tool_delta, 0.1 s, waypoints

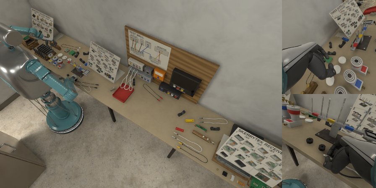R -740 1416 1076, -39 89 22, 45 -2 89, 2, tips 17 34 108, 19 55 108, 6 46 71. L -957 1220 1381, 12 97 -23, -88 -1 -47, 10, tips 18 -29 106, 17 -66 108, 7 -43 74. Base. Camera 1418, 0 84 54, 100 -1 0

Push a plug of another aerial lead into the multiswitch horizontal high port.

R501495501502501501498t500502499i500499499m500500499 L500500500500500499501t500500500i500500500m500500500 B500501500
